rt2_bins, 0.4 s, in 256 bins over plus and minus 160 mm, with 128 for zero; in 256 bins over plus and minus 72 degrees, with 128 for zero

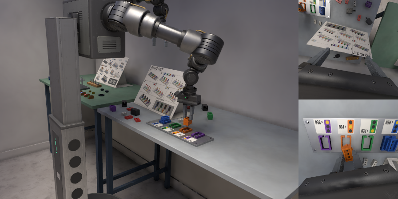R 396 -356 81, 0 0 -100, -28 96 0, 25. L 524 61 424, 0 0 -100, 0 100 0, 110. Base. Camera -499 -1238 503, 57 78 -26, 81 -59 2

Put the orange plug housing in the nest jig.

0 117 122 120 128 128 112 255 128 128 128 128 128 128 0 128 128 128
